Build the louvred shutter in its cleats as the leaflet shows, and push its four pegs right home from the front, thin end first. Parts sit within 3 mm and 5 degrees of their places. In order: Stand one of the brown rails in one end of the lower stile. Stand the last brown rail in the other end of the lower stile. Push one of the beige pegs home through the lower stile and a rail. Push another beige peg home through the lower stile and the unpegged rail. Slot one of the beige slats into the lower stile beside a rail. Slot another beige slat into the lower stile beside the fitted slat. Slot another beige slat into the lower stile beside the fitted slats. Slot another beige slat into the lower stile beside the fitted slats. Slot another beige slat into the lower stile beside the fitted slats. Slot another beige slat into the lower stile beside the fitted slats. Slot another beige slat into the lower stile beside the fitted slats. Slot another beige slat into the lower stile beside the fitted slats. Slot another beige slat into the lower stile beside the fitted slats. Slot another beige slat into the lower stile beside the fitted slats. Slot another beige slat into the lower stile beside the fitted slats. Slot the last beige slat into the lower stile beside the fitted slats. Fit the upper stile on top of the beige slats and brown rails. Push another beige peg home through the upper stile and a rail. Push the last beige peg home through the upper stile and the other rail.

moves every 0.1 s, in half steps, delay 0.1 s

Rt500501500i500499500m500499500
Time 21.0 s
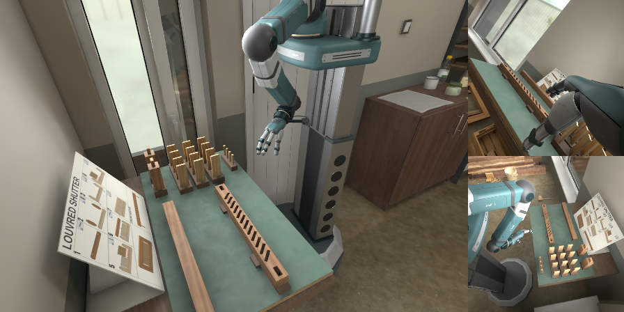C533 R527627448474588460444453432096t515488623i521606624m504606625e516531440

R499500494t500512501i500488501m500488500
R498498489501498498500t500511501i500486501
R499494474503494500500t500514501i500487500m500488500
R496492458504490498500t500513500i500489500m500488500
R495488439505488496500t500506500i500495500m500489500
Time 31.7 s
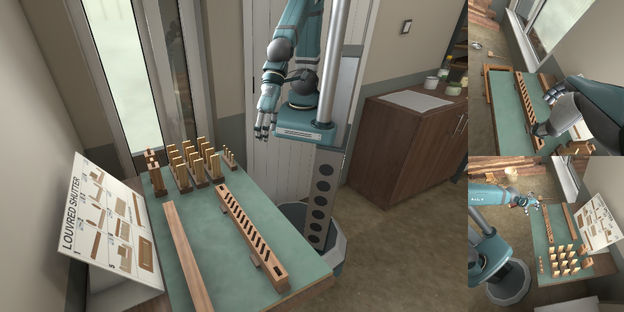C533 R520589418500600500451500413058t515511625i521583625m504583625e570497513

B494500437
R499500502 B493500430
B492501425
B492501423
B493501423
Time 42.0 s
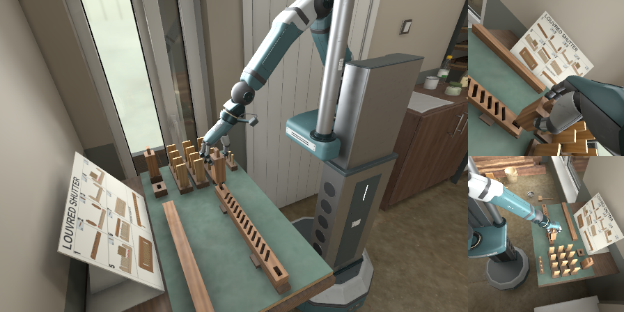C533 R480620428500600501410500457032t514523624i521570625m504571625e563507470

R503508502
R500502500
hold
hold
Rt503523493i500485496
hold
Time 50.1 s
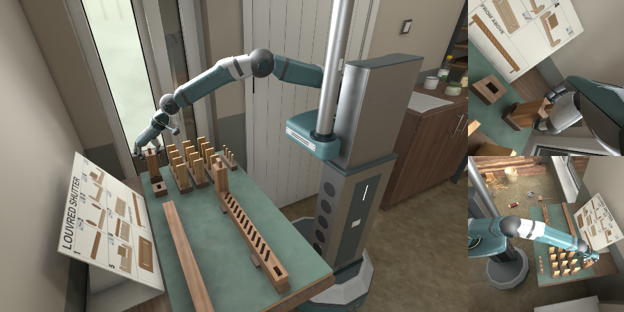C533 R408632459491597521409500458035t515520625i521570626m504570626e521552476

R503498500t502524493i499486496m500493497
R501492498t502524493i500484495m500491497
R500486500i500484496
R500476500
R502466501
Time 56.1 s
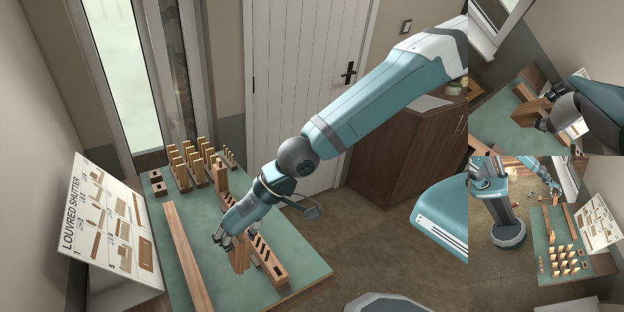C533 R499617340490597521409500458032t515522624i521569625m504570625e600518354

R590502509
R571508508
R552516506
R529518504
R512516501501498498500
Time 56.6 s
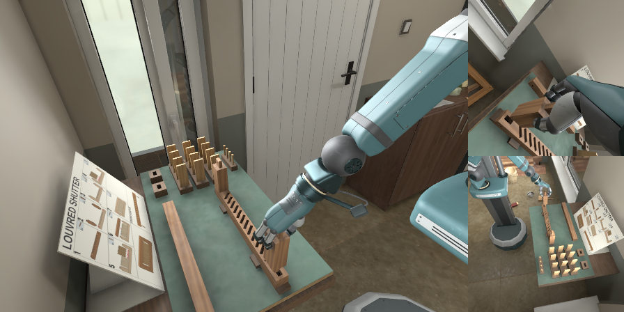C533 R519620342491597520409500458032t515522624i521569625m504570625e613509356

hold
R500502500501500498500
hold
hold
hold
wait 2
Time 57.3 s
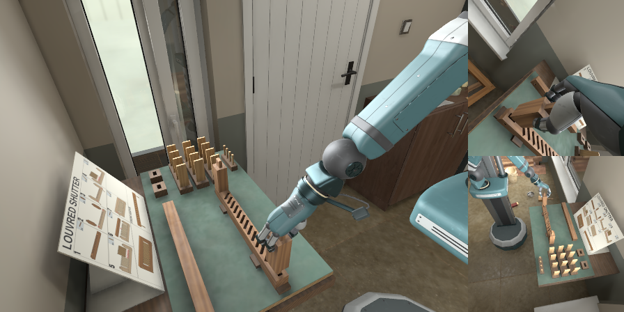C533 R520621342492597521409501458032t515522624i521569625m504570625e613509356

R502502501
R503504502498502499500
R503506502
R502508501
R502510501
R502510501
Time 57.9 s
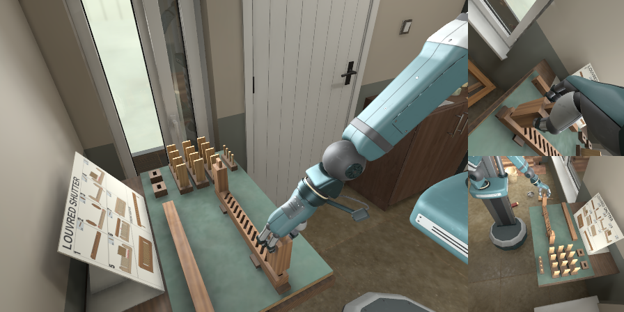C533 R520623342492598521409502459032t515522624i521569625m504570625e612509356

R500508500
R500508500
R500508500
R500510500
R500510500
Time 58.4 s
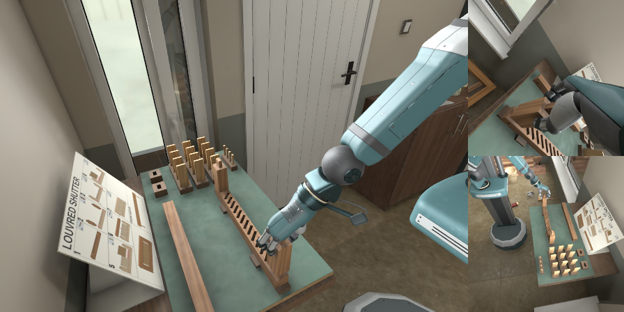C533 R520626342493598521409502459032t515522624i521569625m504570625e610510355

R501510498
R503508500
R502508501
R500508500
R500508500t503524493m500492498
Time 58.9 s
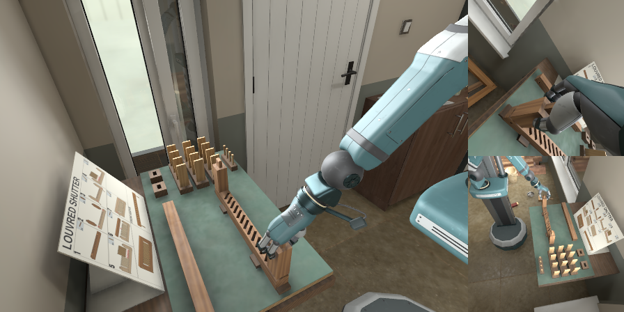C533 R520628342493598521409502459032t515522624i521569625m504570625e609511355

R500506500
R500506500
R500504500
hold
hold
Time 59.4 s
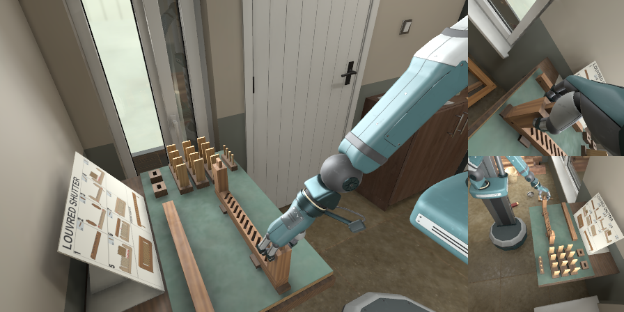C533 R520630342492598521409502459033t515522624i521569625m504570625e607512355

Rt501512498i499492498m500496499
Rt501500500i500499500m500499500
Rt500498500i500502500m500502500
Rt500496500i500504500m500505500
Rt500491500i500511500m500511500
Rt500490500i500511500m500510500
Rt500495500i500507500
Rm500502500
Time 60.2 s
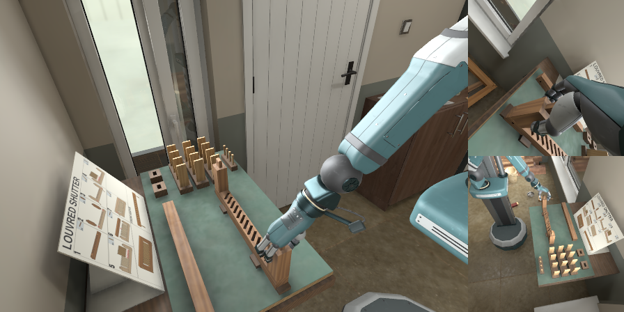C533 R520630342492598521409502459051t515513624i521579626m504580626e607512355

hold
hold
R500496500t500499500i500502500m500502500
R500490500
R502480501
R502468501t500499500
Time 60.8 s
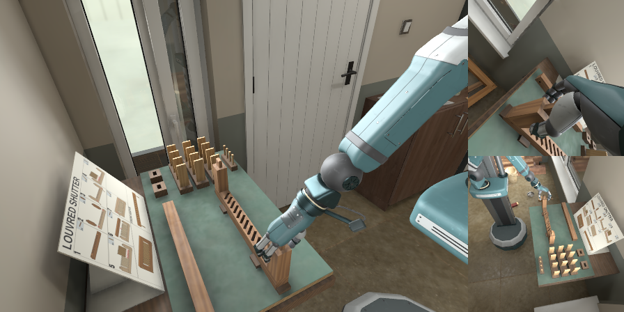C533 R520629342492598521409502459057t515511624i521583626m504583626e608512355

R500454500
R500444500
R500442500
R500448500
R500462500
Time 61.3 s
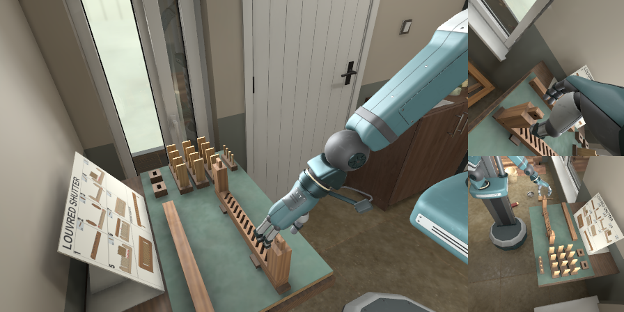C533 R520616342492598521409502458058t515511624i521583626m504584626e615507356

R500476500
R499486502
hold
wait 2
Rt500499500i499501500m500499499
Rt500494501i498507501m500488496
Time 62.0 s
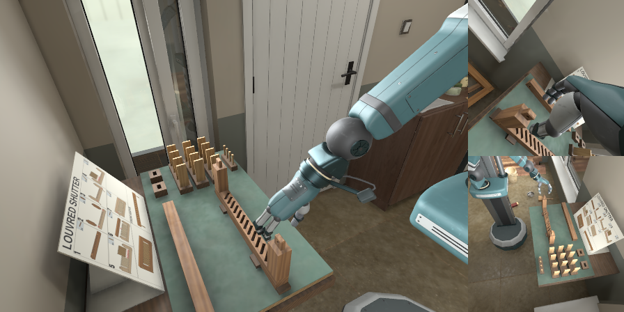C533 R520611342492598521409502459058t515510624i521583626m504584626e619506357

Rt500487500i496515500m501470480
Rt500481499i495518498m502465462
Rt500483498i496514497m502474459
Ri498508498
hold
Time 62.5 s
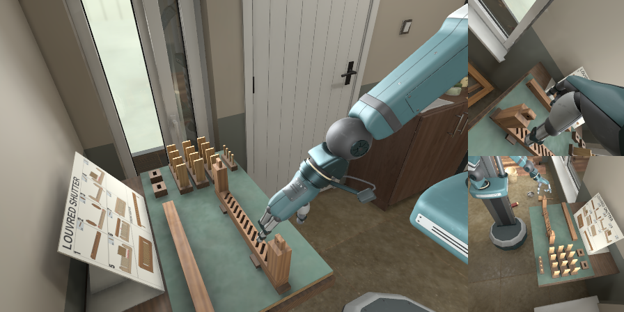C533 R520611342492598521409502459068t515491624i516602624m505546589e619506357

Rm500499494
Rm500500496
R502500504t500511502i500488502
R502502511502500501500
R500504527503500502500t500513500i500487499
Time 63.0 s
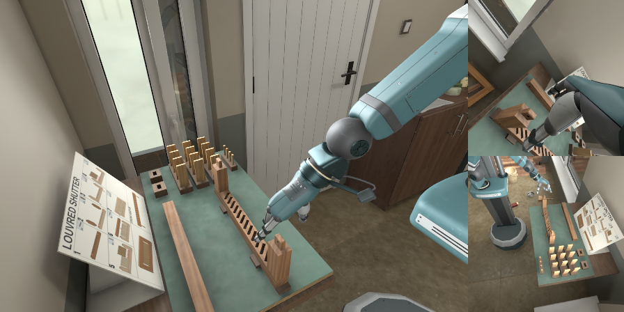C533 R520611342492598521409502459068t515490624i515603625m506543575e619506357

R498508543505500506500t500510496i500489492
R499512562507502510500t500509492i500488486
R500516582512502511500t501512484i501489484
R497518595515502513500t501510486i501490490
R499522603517504515500t501512490i501490496
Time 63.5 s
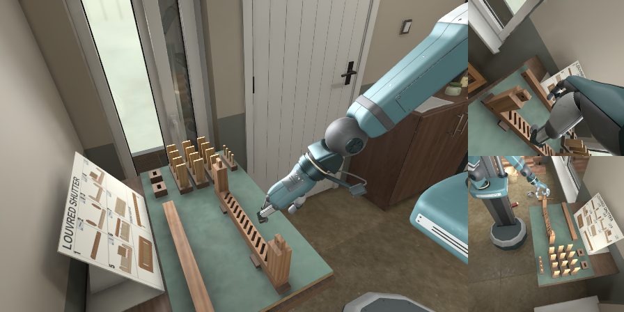C533 R520614356486595527409498460036t516510617i516580612m506543575e619505360

R498522608518504513500t501511496i501489499
R499522609521504513500t501509498i501495499
R498522610521504513500t501509499i501495500
R498522610521506513500t499498499i500498499m500501499
R498522610522506511500t499497500i500497500
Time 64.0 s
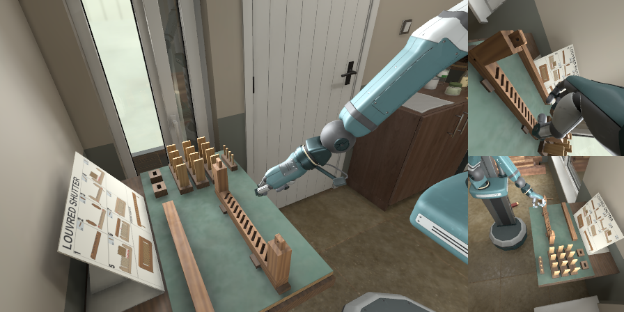C533 R519619384476587543408493462015t517526606i518568607m506543575e615508368

R498522610523504509500t500500501
R498524610524504508500t500503500
R495524611524506508500t501504500
R491524610522506507500t500502499i500497499
R485522608521506505500t500507497i501492497m500500498
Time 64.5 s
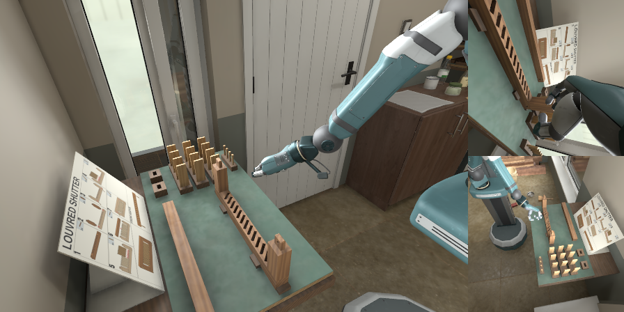C533 R518625414472574561407493465013t517527606i518565608m506544574e607514378

R479522606519506504500t500501499i500498499m500500501
R473522604518506503500t501505499i501496499m500500498
R465522601516506502500t500499502i499504502m500500502
R457522600513506499500
R449522596508506499500m500500502
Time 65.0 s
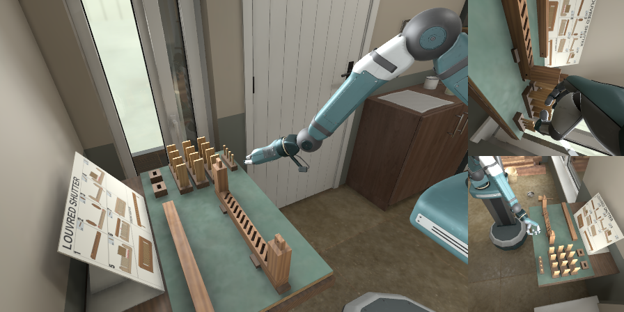C533 R511631442474562574405496469005t518532605i518561606m506544573e599526391

R442520592506506499500
R440518585506504499500
R442516579506504499500
R448518564
R460524545
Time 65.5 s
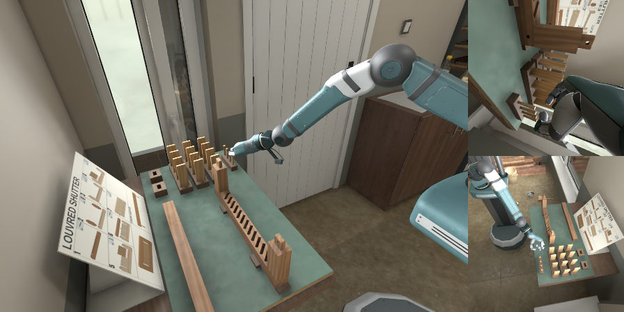C533 R496636467478558578404500474009t517530607i518564608m506544574e591544402

R473530527500500500500
R487534511500500500500
R494532501
R497524498
R500514497
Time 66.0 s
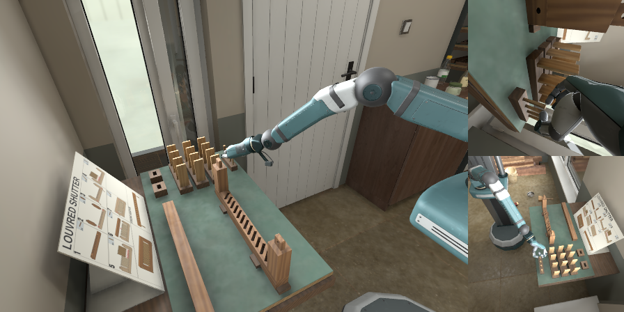C533 R491645475480558579403500475009t517530607i518564608m506544574e587556405

R501506498
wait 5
R500500500
hold
hold
Rt501505500i501495500
hold
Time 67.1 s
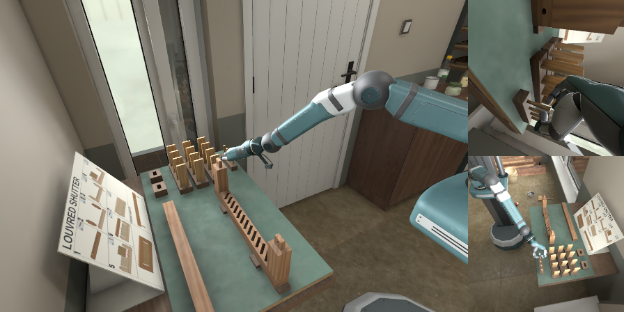C533 R491647474479558579403500475009t517530607i518564608m506544574e586558406

Rt500504500i500495500
Rt500502500i501495500
Ri501495500
Rt500498500i501495500
Rt500498499i500499499
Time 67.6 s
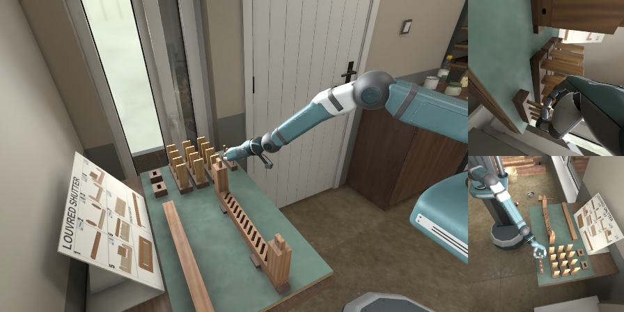C533 R490647474479558579403500475000t518535607i519556608m506544574e586558406

Rt500502498i500498498m500500498
Rt500502499i500499499m500500497
Rt500502499i500498499m500500497
R500496500m500500497
R500488500t500502499i500498499m500500497
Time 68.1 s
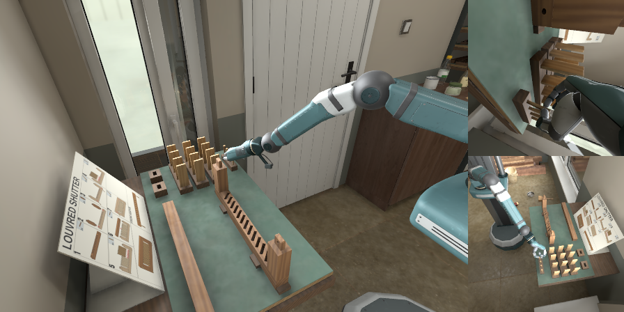C533 R490647474479558579403500475000t518535606i519555607m506544571e586558406

R500474500t500502500m500500497
R500464500i500497499m500500497
R501464498497502500500
R502470497493504502500t500503499
R504482495489506505500m500500499
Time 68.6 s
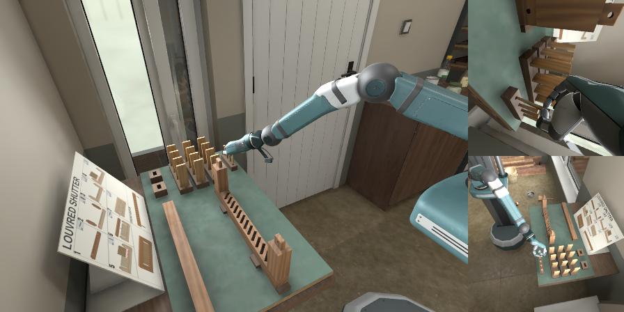C533 R491639474480559578403499475000t518535606i519554608m506544567e588553405

R504490495488508506500
R503496492486508505500
R503498492486508505500
R503500492484510508500
R504502491480512510500m500500501
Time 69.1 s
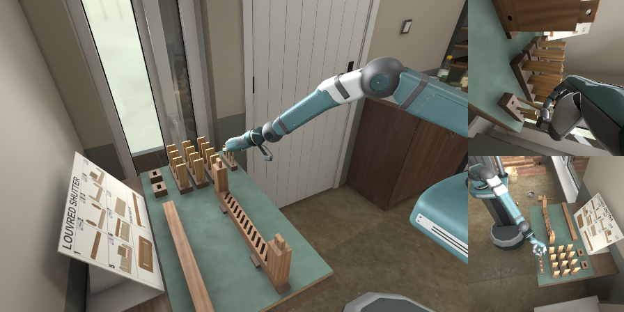C533 R491637472481567572402491483000t518535606i519555608m506544567e589549404

R507504488476514509500
R508504486472516511500
R508504486471518513500
R508504486471520513500
R508504486471520513500
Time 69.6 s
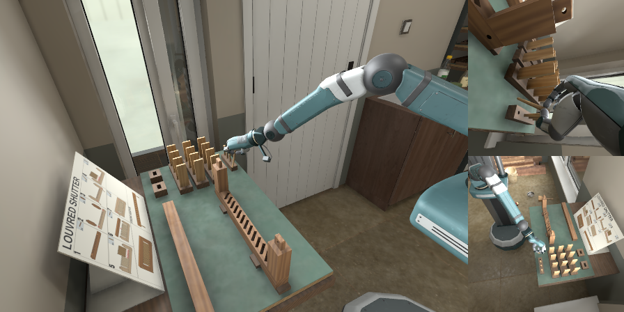C533 R493639468483581556402478502000t518535606i519555608m506544567e590547403

R508504486472520511500
R508504486472520511500
R509506484472520511500
R509506484472520511500
R508504486472520511500
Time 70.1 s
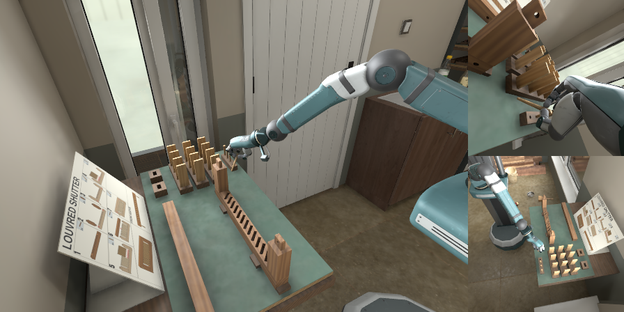C533 R495641463482592536408471527000t518535606i519555608m506544567e591545403

R508506486472522511500
R508506486472522511500
R508506486472522511500
R509506484472522511500
R511506485473522513500
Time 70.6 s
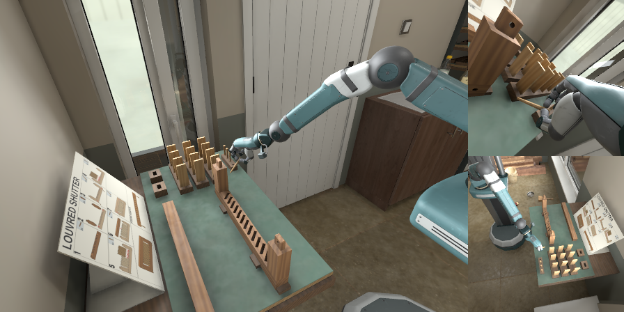C533 R497643458476596514420472553000t518535606i519555608m506544567e591543402

R511506485473522513500
R509508484473522510500
R509508484473522510500
R509510484473524510500
R510510483473524510500
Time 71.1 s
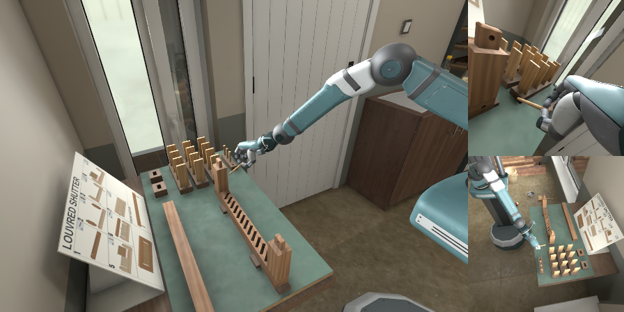C533 R500645453467594496436481575000t518535606i519555608m506544567e592541402

R511512481475524511500
R511514481475524511500
R513518479475522511500
R511520478476520509500
R511526475480516507500
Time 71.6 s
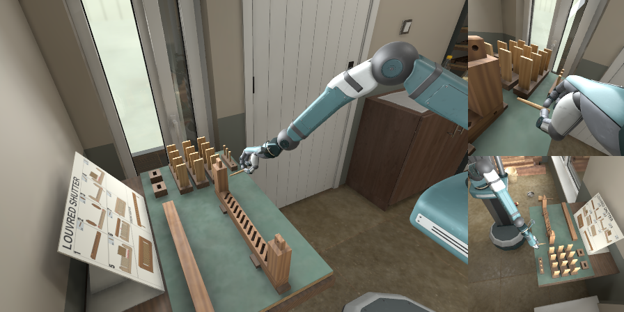C533 R502649447454587482456496590000t518535606i519555608m506544567e592541401

R512534474486512505500
R507538470490506503500
R495536469493502502500
R487528473496498502500
R486514482
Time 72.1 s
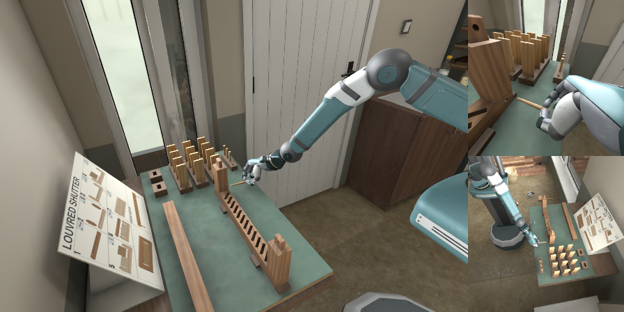C533 R503657439449583476462504593000t518535606i519555608m506544567e589544400

R489502492
hold
R498500499
hold
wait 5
R498498499502498501500
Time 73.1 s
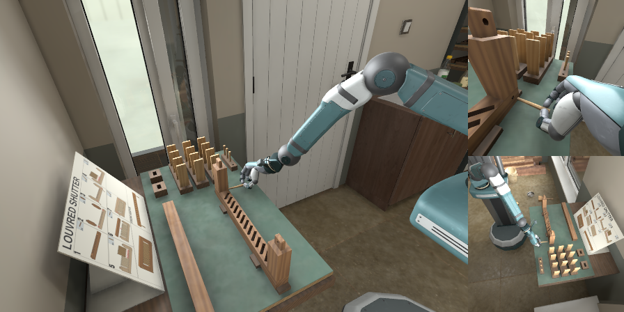C533 R501658438449583475462504592000t518535606i519555608m506544567e588546399

hold
R497498500501498498500
R497498500501498498500
R498498499503498500500
R498498499503498500500
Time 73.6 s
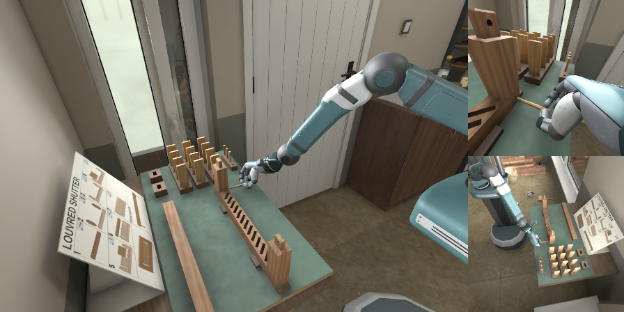C533 R500658438450583475460503592000t518535606i519555608m506544567e588546399

R497498500503496500500
R497498500503496500500
R498498499503498500500
R497496498503498500500
R494498498
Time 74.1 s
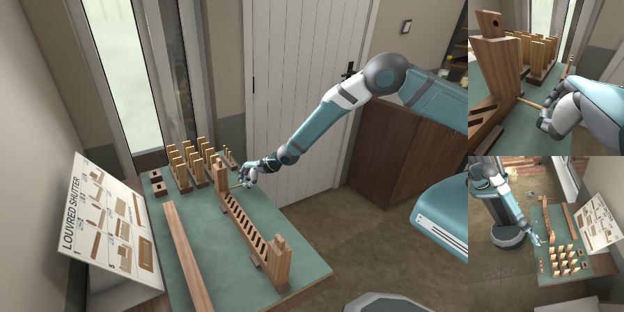C533 R500658438451584476458501591000t518535606i519555608m506544567e588546399

R492498497500498500500
R492500497498500499500
R494500498t500502500i501497498
R497500498
hold
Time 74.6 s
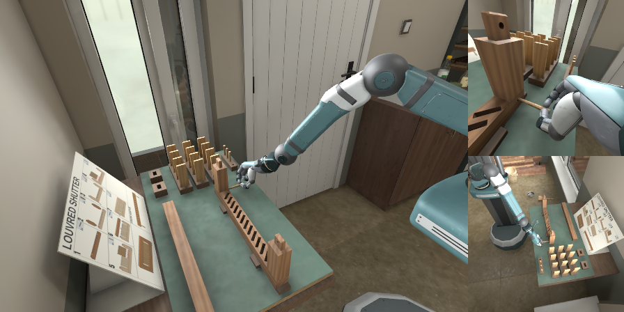C533 R498657437452584476457501590000t518535606i519555608m506544567e587546398

hold
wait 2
R500500500t500502499
Ri500496498m500500499
Rt500503499
hold
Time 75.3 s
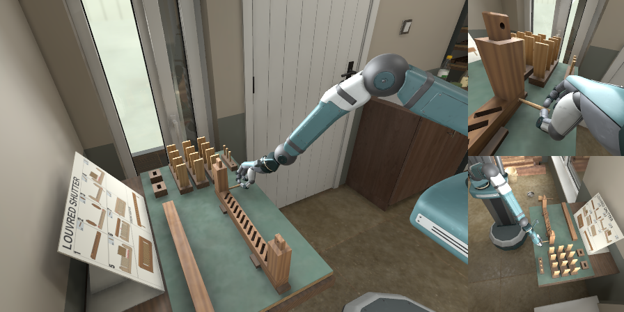C533 R497657437452584476457501590000t518535607i519554608m506544567e587546398

hold
R497500498500500500500
R491500496
R485500494497500500500
R483498493
